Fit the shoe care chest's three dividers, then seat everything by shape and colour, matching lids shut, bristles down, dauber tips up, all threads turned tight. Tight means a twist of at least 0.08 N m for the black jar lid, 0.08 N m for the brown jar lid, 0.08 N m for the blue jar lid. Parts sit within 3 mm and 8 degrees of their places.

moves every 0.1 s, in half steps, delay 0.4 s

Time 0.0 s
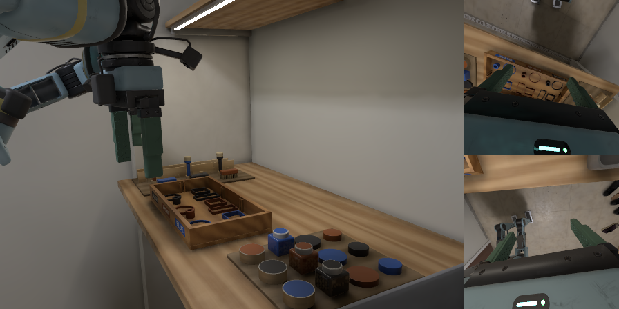C511 R467528369500600501555501416110e437485298 L435534471500600499444501583110e384494527

hold
B503499500
B512495499
B525489498
B537484496
B546480495
B552477495
B556476495
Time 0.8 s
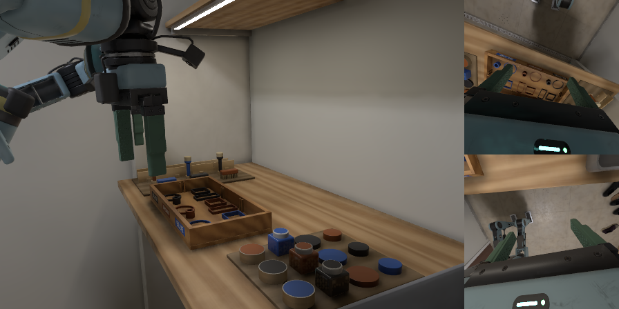C511 R470528369500600501555501416110e439485299 L438534471501600499445501583110e386493527

B556476495
B555476495
B550478496
B542482496
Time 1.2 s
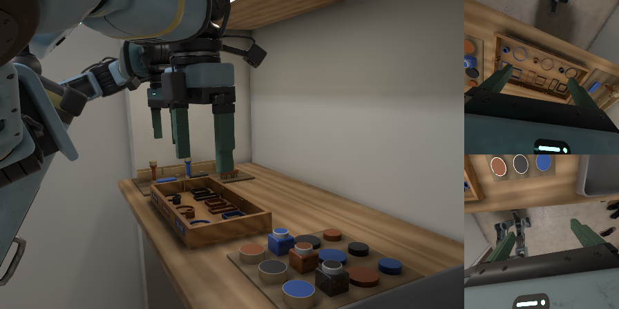C511 R489528371500600501554501416110e458485301 L458534473500600499446501584110e408494530

B533486497
B522491498
B510496499
hold
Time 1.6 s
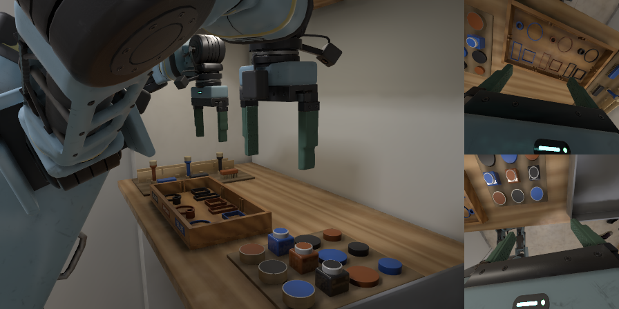C511 R518529374500600501552501415110e482485304 L489534476500600499447501585110e435494533

hold
L490504513500490500460 B501500500
L486510529500476500460
L472518550500460500460
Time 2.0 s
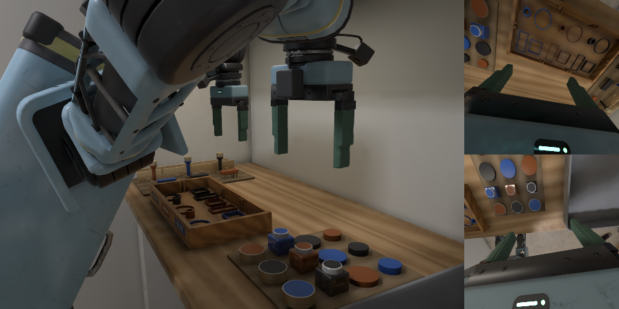C511 R526529374499600501552501415110e493485305 L498534477500600499447501585110e448494535

L455522567500444500460
L447526579500436500460
L447528583500432500473e416512559
L447528585500430500500e411510552
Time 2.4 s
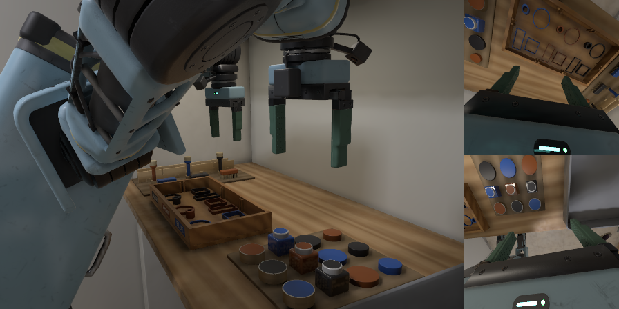C511 R526529374500600501552501415110e493485305 L495536482500600499437501578079e445494538

L447528583500430500500e411516546
L447528583500430500500e410520539
L447528583500430500500e408524534
L447528583500430500500e409522525
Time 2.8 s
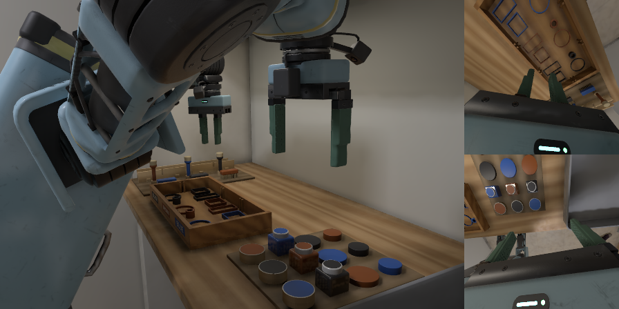C511 R526528374500600501552501415110e493485305 L484541499501600499408501539030e430497550

L447530583500430500500e408522519
L447528583500430500500
L447528585500430500500
L447528585501432502500
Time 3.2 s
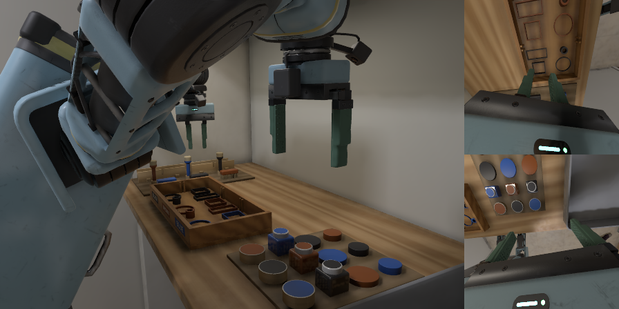C511 R526528374500600501552501415110e493485305 L472548517501600499401501486030e410501559

L449528582501432502500
L449528582500430500500
L447528585500430500500
L447530583500432500500
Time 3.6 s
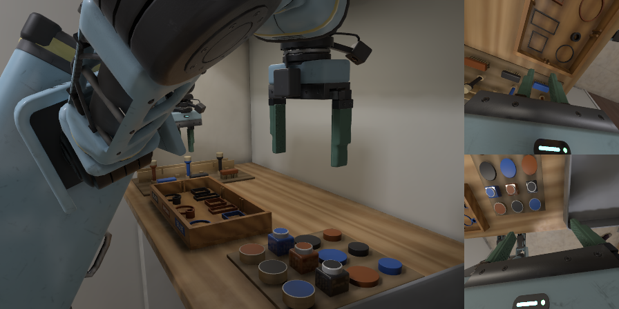C511 R526528374500600501552501415110e493486305 L460554536502600499422501437030e389507562

L449530582502432499500
L449530582503432501500
L449532582500432500500
L453536577500436500500
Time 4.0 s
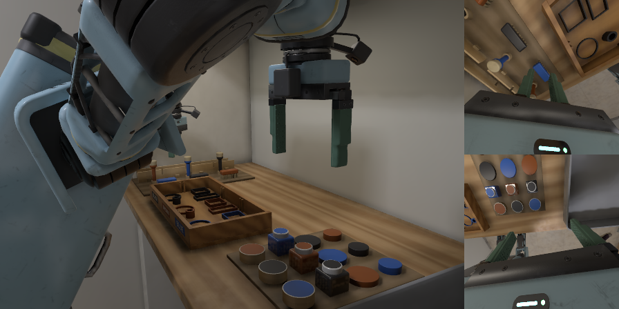C511 R526528374500600501552501415110e493486305 L450560552501600499459500409030e373514561

L458538568500444500500
L471532546500462500500
L482522526503478501500
L492512512503490501500
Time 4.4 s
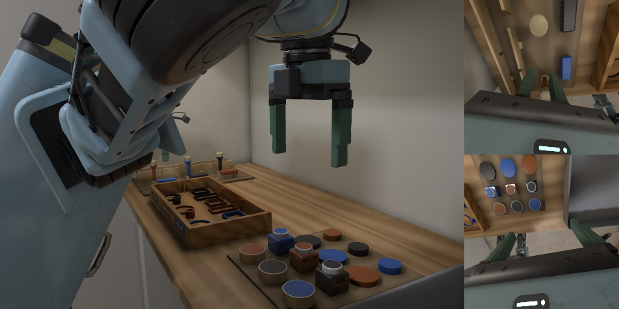C511 R526528374500600501552501415110e493486305 L437568573501600500516500401030e362518558

L496506506500496500500
L499504503500498500500
hold
hold
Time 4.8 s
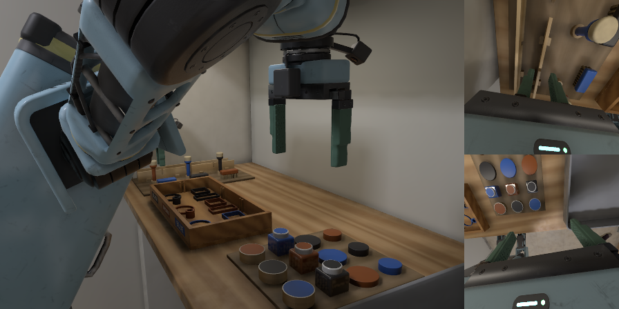C511 R526528374500600501552501415110e493486305 L431574582501600501541500409030e358519556

hold
hold
hold
hold
L503514501
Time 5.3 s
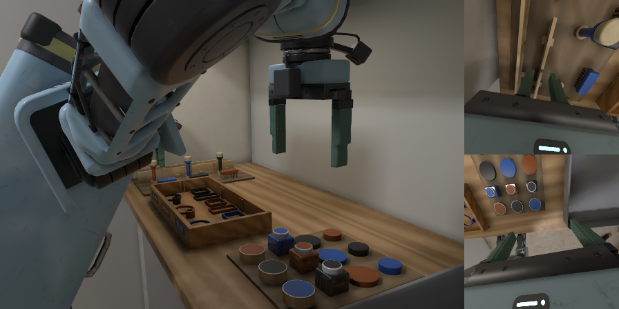C511 R526528374500600501552501415110e493485305 L431574582501600501542500409030e357520556

L504528505
L503538503
L503536501
L500528500
L500514500
L500506500
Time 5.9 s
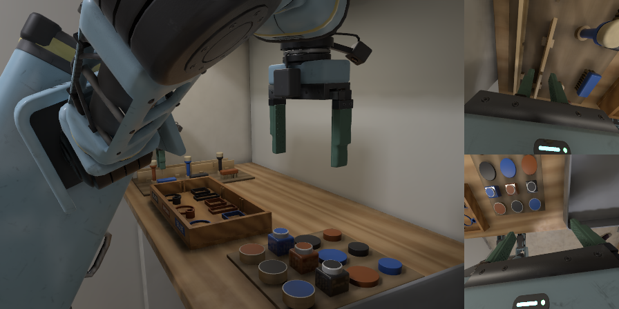C511 R526528374500600501552501415110e493485305 L431577583501600501542500409030e358520556

hold
hold
hold
L500500500498500501470
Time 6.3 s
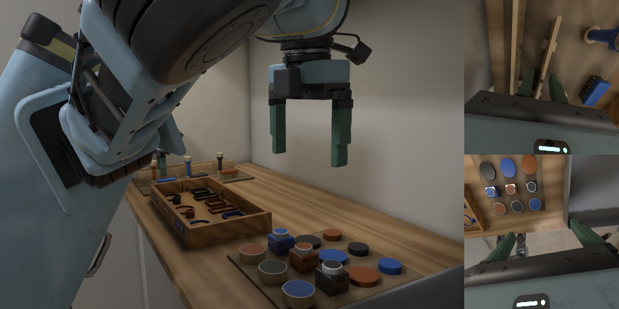C511 R526528374500600501552501415110e493485305 L431583583501600501542500409030e359521557

hold
hold
hold
hold
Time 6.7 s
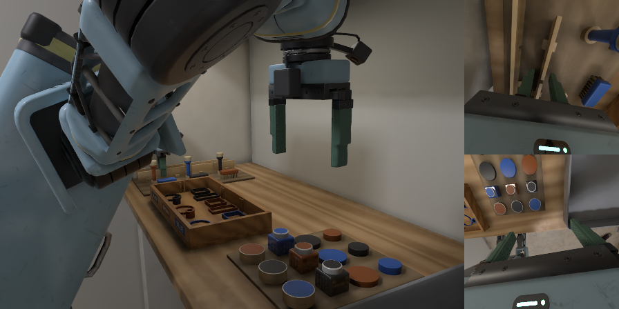C511 R526528374500600501552501415110e493485305 L431584583501600501542500409028e359521557

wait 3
L500484500
L502464499
L503438492
L509418484e501484502
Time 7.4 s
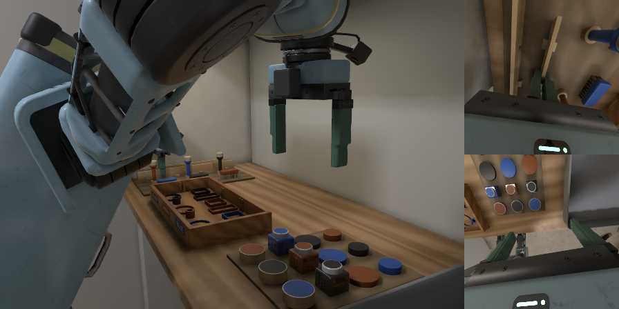C511 R526528374500600501552501415110e493485305 L431584583500600500542500409005e359521557

L514408469e508482503
L521412455e515482505
Re498500501 L528434440e520484507
L536454428e525484509
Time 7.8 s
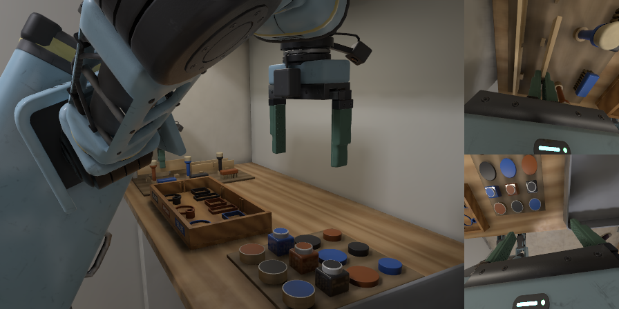C511 R526528374500600501552501415110e493485305 L432574582501600500542500409005e359520557

L540478416e532486509
L543496408e537486511
L546504403e546486512
L547506400e556482512
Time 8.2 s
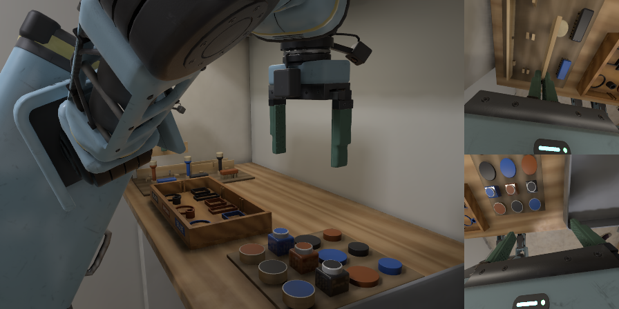C511 R526529374500600501552501415110e493485305 L437557570501600500542500409005e361516558

L546508403e565484511
L546506405e570478509
L546506403
L546506403
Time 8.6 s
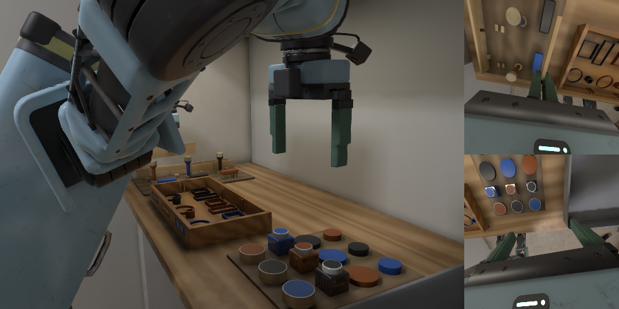C511 R526528374500600501552501415110e493485305 L446555553500600500542500409005e370513560

L546508403
L546508403
L546506405e600478482
L546506405e605478472
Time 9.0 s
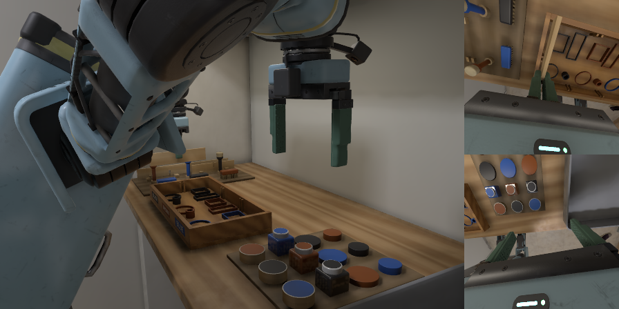C511 R526528374500600501552501415110e493485305 L457557529500600500542500409005e385508562

L548506402e605480465
L546506403e604486457
L546508405e602488447
L545514407e594492444
